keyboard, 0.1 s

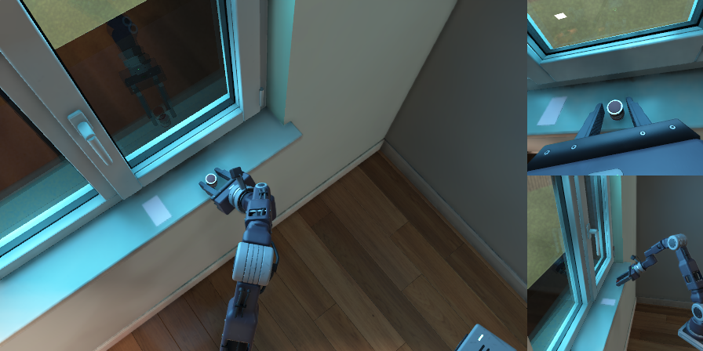R -141 1169 486, -58 60 56, 70 0 72, 48. Camera 1198, 0 92 39, 100 0 0

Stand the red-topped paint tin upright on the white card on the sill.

> w1 x2
